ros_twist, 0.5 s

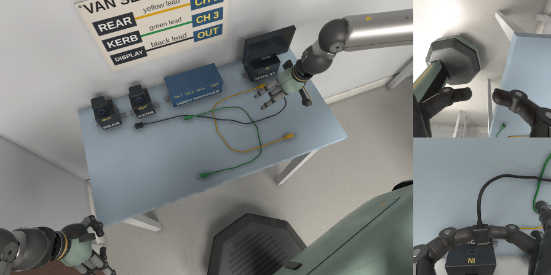R 511 -331 76, 26 2 -96, 9 99 5, 15, tips 0 -19 128, 23 78 145, 0 14 130, -23 78 145. L 401 385 98, -8 -24 -97, 97 -26 -1, 24, tips 0 22 129, 23 -100 131, 0 -20 130, -23 -100 131. Base. Camera 224 145 824, 35 -20 -91, -55 -83 -3

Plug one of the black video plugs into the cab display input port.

right_twist: {linear: {x: 0.072, y: -0.043, z: -0.067}, angular: {x: -0.01, y: 0.00, z: -0.23}}
right_gripper: {position: 0.000}
right_thumb: {thumb_x: 0.000, thumb_y: 0.014, thumb_z: -0.008}
right_index: {index_x: 0.000, index_y: 0.000, index_z: 0.000}
right_middle: {middle_x: 0.000, middle_y: -0.020, middle_z: -0.016}
right_ring: {ring_x: 0.000, ring_y: 0.000, ring_z: 0.000}
left_twist: {linear: {x: 0.000, y: 0.000, z: 0.000}, angular: {x: 0.00, y: 0.00, z: 0.00}}
left_gripper: {position: 0.025}
left_thumb: {thumb_x: 0.000, thumb_y: 0.000, thumb_z: 0.000}
left_index: {index_x: 0.000, index_y: 0.000, index_z: 0.000}
left_middle: {middle_x: 0.000, middle_y: 0.000, middle_z: 0.000}
left_ring: {ring_x: 0.000, ring_y: 0.000, ring_z: 0.000}
cmd_vel: {linear: {x: 0.000, y: 0.000}, angular: {z: 0.000}}
